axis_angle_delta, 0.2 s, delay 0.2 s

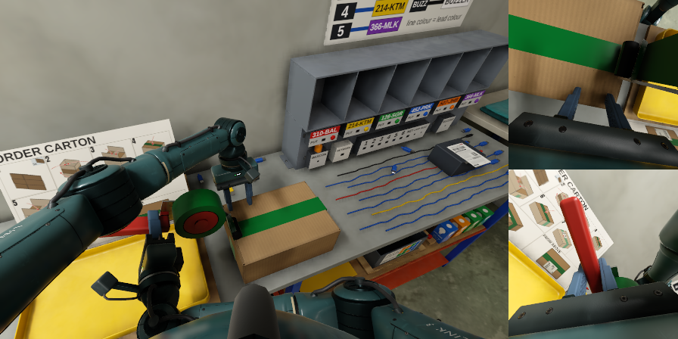R 411 213 219, 93 36 0, 14 -37 92, 23. L 540 40 118, -21 -8 -97, -36 93 0, 45. Base. Head 0 44. Camera 109 0 659, 72 0 -69, 0 -100 0

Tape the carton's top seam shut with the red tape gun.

right position: -1.0 3.0 -1.2; rotation: -0.98 -0.21 -0.03 2.3; gripper: 0.0
left position: 0.1 0.1 -0.8; rotation: 0.79 -0.38 0.49 0.2; gripper: 4.6
base: 0.0 0.0 0.0
